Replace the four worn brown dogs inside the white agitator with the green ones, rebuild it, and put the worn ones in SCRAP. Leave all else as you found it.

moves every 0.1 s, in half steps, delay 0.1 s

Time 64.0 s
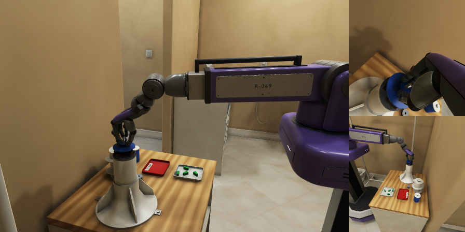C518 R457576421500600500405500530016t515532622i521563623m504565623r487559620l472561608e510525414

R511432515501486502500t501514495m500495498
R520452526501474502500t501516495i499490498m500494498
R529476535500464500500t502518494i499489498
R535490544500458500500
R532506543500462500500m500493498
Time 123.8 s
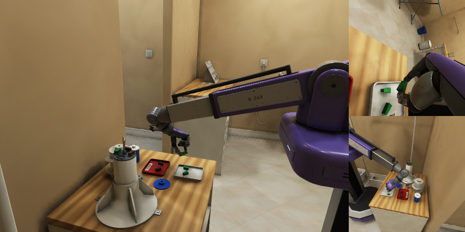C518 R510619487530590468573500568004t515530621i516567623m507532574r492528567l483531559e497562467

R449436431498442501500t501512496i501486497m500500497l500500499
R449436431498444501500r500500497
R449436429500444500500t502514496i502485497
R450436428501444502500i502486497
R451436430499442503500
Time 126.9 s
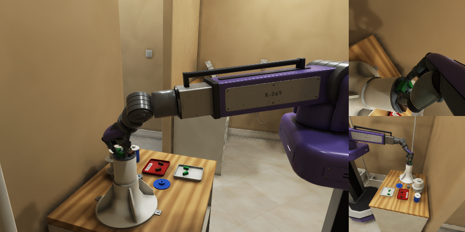C518 R456584414513590542404500529005t515530622i516566623m507533573r492529566l483530558e502534392

R502498504i501495499m500500501r500501500
hold
hold
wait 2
R503498503501502502500
R502498505503506503500
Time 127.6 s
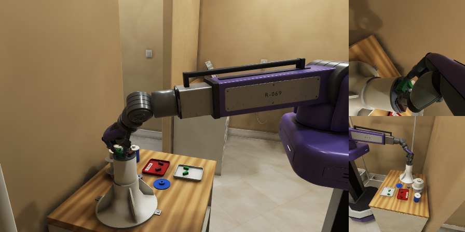C518 R456584415512590542404499529005t515530621i516567623m507533574r492530567l483531559e502534392

R502500504
R501502502
R503502501
R503504503
R501504502
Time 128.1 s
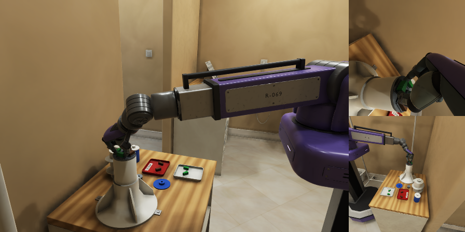C518 R456585415513589543405498531005t515530621i516567623m507533574r492530567l483531559e502535391

R501502502
hold
R503500501t502506498i500494499
hold
hold
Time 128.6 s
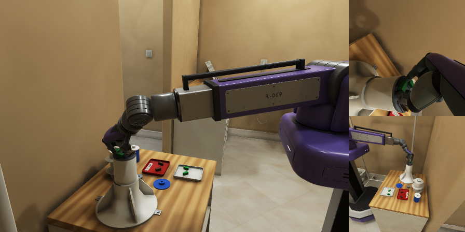C518 R456585415513589543405498531004t515530621i516567623m507533574r492530567l483531559e502536391

hold
Rt501504499i500495499l500500501
R501500502t500501500i500498500r500500499
Rt500499500i500501500r501500500l501500500
Rr500500501l501500500
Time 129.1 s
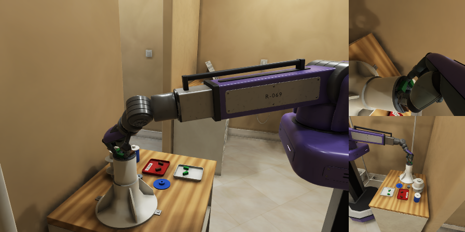C518 R456586415513589543405498531005t515530621i515568623m507533574r492530567l483530559e502536391

Rt500499500i500501500r499500500
Rt500499500i500501500r499500500
Rt500497500i500503500
Rt500498500
Rt500496500m500500504r500500503l500500502
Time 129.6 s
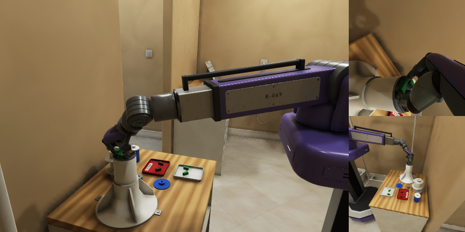C518 R456586415513589543405498531009t515527621i515570623m507533574r492530567l483530559e502536391

Rt500496500m500500506l500499505
R503494503t500499500m499503512r499502510l499502511
R503476503t500501500
R502454504t501506499i501496500m500502504r499501504l500502505
R502434505t500500501i500501500m500501502r500500501l500501502
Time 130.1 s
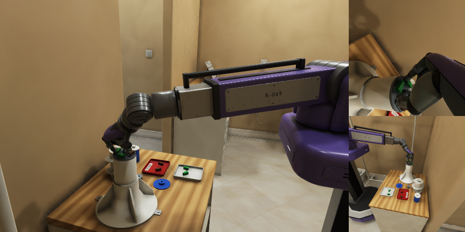C518 R456582415512589543405498531013t515525621i515572623m506535586r491531577l482532569e502534391

R503422507498500501500t500500501i500498500
R507430516t500503500i500496500m500501500r500500499
R508450527496498500500t500499500i499501500m500501500r500500501
R513474538494498501500t500501500i500499500r500500501
R514492546494496501500t500498500i500501500m500500501r500500501
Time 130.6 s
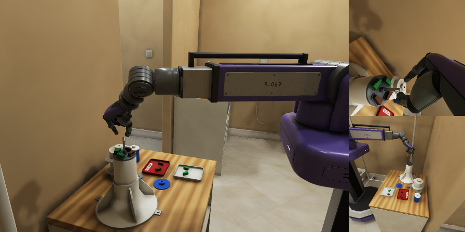C518 R457566419512591540405499531011t515527622i515569623m506537586r491531578l481532570e503520395

R514516542496496500500r500500499
R510534533496498500500r500500499
R506548519
R504554509
R502550504
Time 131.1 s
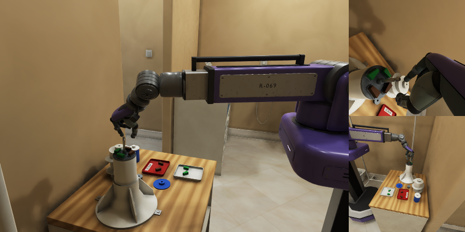C518 R459574427511592537404500529012t515526622i515569623m506537587r491531578l481532570e506524404

R501536502
R503518501
hold
hold
hold
R501506502
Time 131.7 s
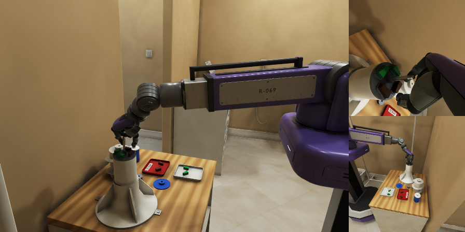C518 R459581427511592537404500529012t515526622i515569623m506537587r491531578l481532570e506531404

R501516502
R501520502
R500518500t500502500i500499500
Rt500505500i500496500
R503502501
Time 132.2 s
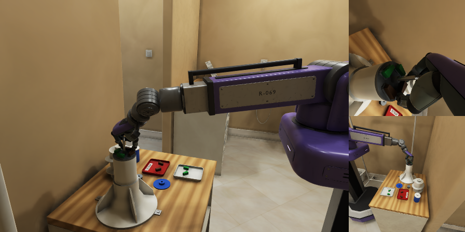C518 R459585427511592537404500529009t515528622i515568623m506537587r491531578l481532570e506534404

Rt500504500i500495499
Rt500503499m500500499l501500500
R501498502t501509497i501491498m500499496r500499496l501500498
Rt501515495i502486497m500498496l502499496
Ri502486497m500498496r500499496
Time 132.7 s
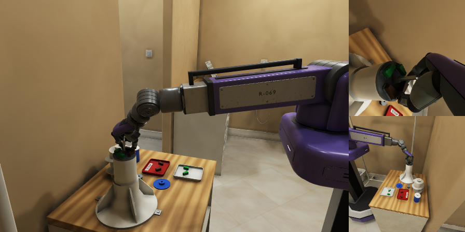C518 R459585427511592537404500529006t515529622i515566622m506536585r491531577l482532569e506534404

R501494502m500498496r500499496l502500496
R501472502t502514495i502486497m500498496r500499496l501500496
R503446501m500499496r500499496l501499496
R503422501m500499496r500499496l501499496
R503414501m500499496r500499496l501500496
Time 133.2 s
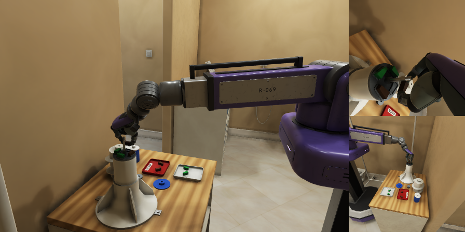C518 R459575427511592537404500529004t515530621i515566623m506533578r492529571l483530561e506526404

R502430505500502500500t501513496i502485497m500499496r500499496
R504456509500508500500m500499496r500499496l500500498
R507490521500522500500m500499496r500500496l500500498
R512518532500534500500m500500496
R515540544500546500500
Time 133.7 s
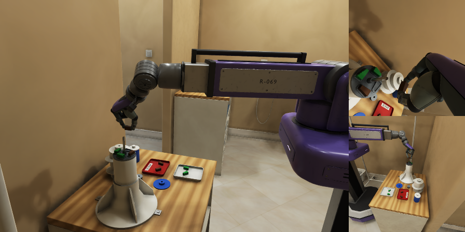C518 R460567431516592535409500542004t515530622i515565623m507532572r492528566l483531557e504520405

R517550549500556500500i502486497m500500497r500500497
R517552554500558500500
R517554554502558499500
R520552555502560499500
R520554555500560500500
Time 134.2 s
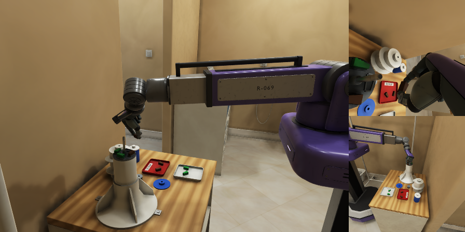C518 R465580442530592524438500579004t515530622i515566623m507532570r492528564l483531556e496529409

R520554555500560500500
R520554555500560500500
R520554555500558500500
R520552555499558498500
R521552556499558498500
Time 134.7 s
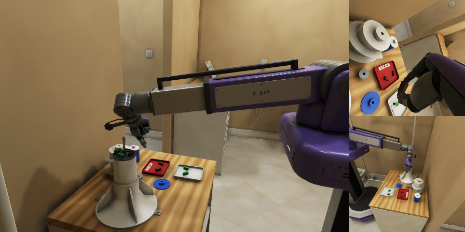C518 R470595456538592504488500599004t515530622i515566623m507532570r492528564l483531556e484541422

R520552555502558499500
R522552554500558500500
R523552556500560500500
R524552555499558498500
R524552553499558498500
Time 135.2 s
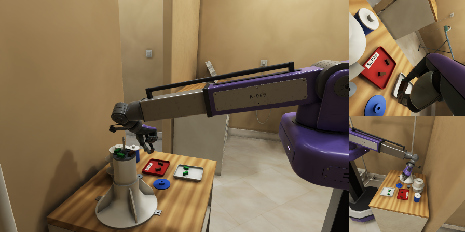C518 R476609470535592484542500591004t515530622i515566623m507532570r492528564l483531556e474554442

R524552553500558500500
R523554556500558500500
R524552553500558500500
R523550551500556500500
R521546548500550500500
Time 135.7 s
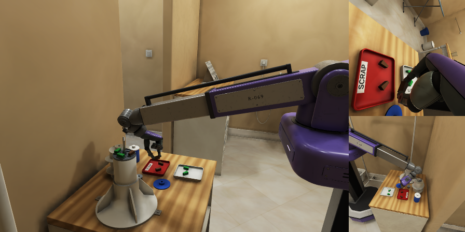C518 R481625484520592467585500552004t515530622i515566623m507532570r492528564l483531556e471570473

R519540538500542500500
R513536525500528500500
R508532514500516500500
R505518506
R503506501
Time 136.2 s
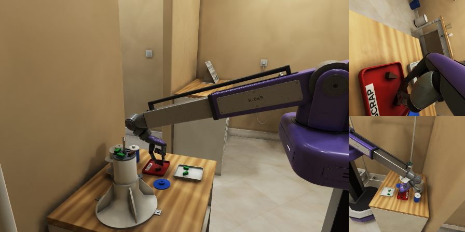C518 R484635490512592463595500530004t515530622i515566623m507532570r492528564l483531556e473578486

hold
hold
hold
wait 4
R502510499
R502520499
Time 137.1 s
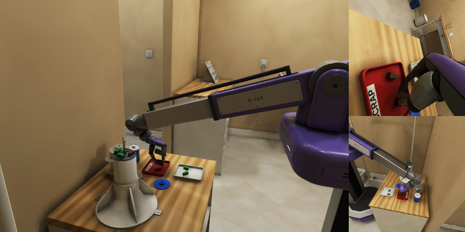C518 R484635490512592463595500531004t515530622i515566623m507532570r492528564l483531556e473578485

R502522499
R502516499
R502508499
R502502499t501510497i502489498
Rt500504499i500496499r500500499
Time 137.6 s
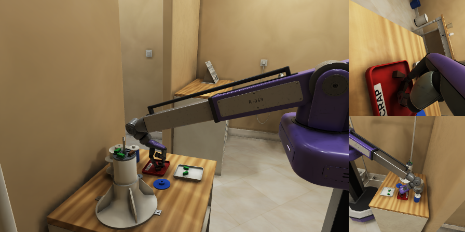C518 R484639490512592463595500531004t515530622i515566623m507532570r492528564l483531556e473582485

Rt500499500i500501500r500500501
Rr499500500
Rt500499500r500500499
Rt500499500i500501500r500500499
Rt500497500i499503500
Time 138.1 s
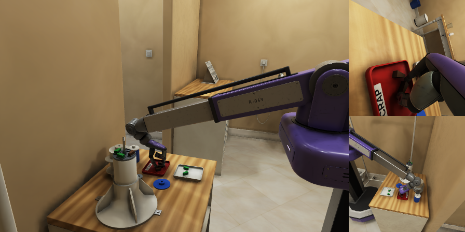C518 R484639490512592463595500531007t515528622i515567623m507532570r492528565l483531556e473583485

Rt500495500i499505500m500500504r500500503l500500503
Rt500497500i500504500m500501507r500500505l499500508
Ri500502500m500503512r499502508l499500506
R503494501t500502500i500499500m499504514r499503510l499502511
R503474501i500499500
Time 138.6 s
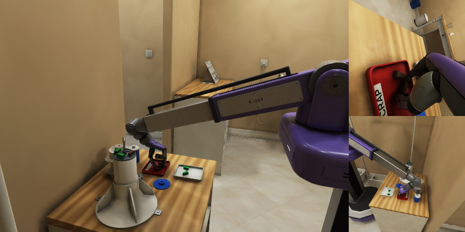C518 R484639490512592463595500531014t515524622i515572623m506535582r491530574l482531565e473582485

R508450499500502500500t501508499i501495500m500501503r500501502l500501505
R531438497500506500500t500501500i500499500m500501501r500501501l500501502
R557444494500512500500t500503500i500497500
R588464491500526500500t500497500i499500500
R607484490500542500500t500498500
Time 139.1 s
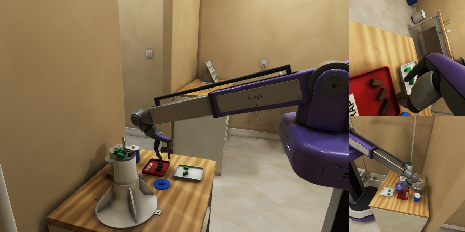C518 R492627489509592462597500524009t515528622i515569623m506537586r491532578l482532570e480572485

R605496490500552500500
R586504492500552500500
R566516495499544498500
R549528496497536499500
R529536496498522501500
